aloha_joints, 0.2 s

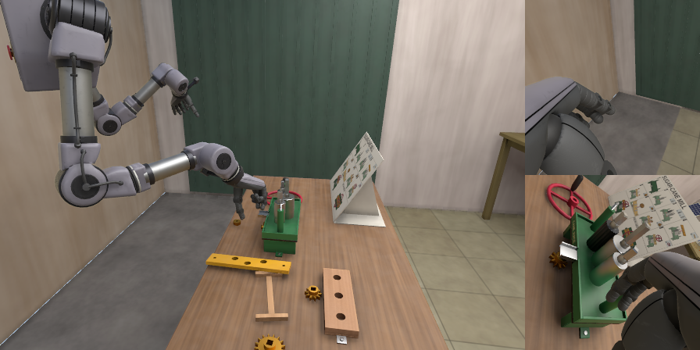R joints -16 10 113 8 -57 -10, 399 -319 979, 6 -13 -99, 98 21 3, 63, tips 15 8 124, 24 86 125, 5 86 126, -11 40 66, -27 37 59. L joints 14 17 118 152 103 -91, 525 367 1171, 49 11 -86, 6 -99 -9, 96, tips 15 12 123, 26 -105 124, 5 -106 125, -16 -106 122, -40 -102 103. Torso joints 673. Base. Camera -81 -1042 1429, 55 76 -36, 81 -59 0
[0.237, 0.291, 2.058, 2.656, 1.804, -1.593, 1.00, 0.015, 0.012, 0.123, 0.026, -0.105, 0.124, 0.005, -0.106, 0.125, -0.016, -0.106, 0.122, -0.040, -0.102, 0.103, -0.286, 0.178, 1.979, 0.140, -0.994, -0.179, 0.66, 0.015, 0.008, 0.124, 0.024, 0.086, 0.125, 0.005, 0.086, 0.126, -0.011, 0.040, 0.066, -0.027, 0.037, 0.059, 0.673, 0.000, 0.000, 0.000]

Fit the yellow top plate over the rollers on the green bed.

[0.237, 0.290, 2.058, 2.655, 1.804, -1.594, 1.00, 0.015, 0.012, 0.123, 0.026, -0.105, 0.124, 0.005, -0.106, 0.125, -0.016, -0.106, 0.122, -0.040, -0.102, 0.103, -0.291, 0.204, 1.966, 0.191, -0.983, -0.211, 0.66, 0.015, 0.008, 0.124, 0.024, 0.086, 0.125, 0.005, 0.086, 0.126, -0.011, 0.040, 0.066, -0.027, 0.037, 0.060, 0.673, 0.000, 0.000, 0.000]
